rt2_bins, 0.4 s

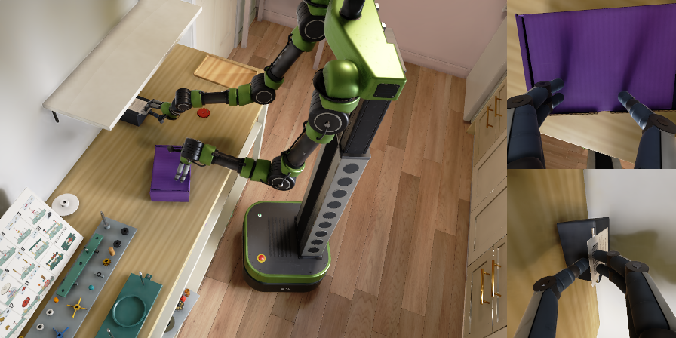R 728 -285 937, 86 -36 -37, 34 -14 93, 7, tips 0 -12 145, 12 11 147, -12 14 146. L 557 57 951, 28 1 -96, -12 -99 -5, 80, tips 0 49 146, 12 -48 147, -12 -48 147. Base. Camera 420 1127 2434, -9 -59 -80, -100 3 9

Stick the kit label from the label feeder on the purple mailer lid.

0 128 128 128 128 128 128 255 128 130 128 128 127 128 128 123 128 128 128 128 128 128 128 88 128 129 128 128 128 128 128 128 128 128 128 128
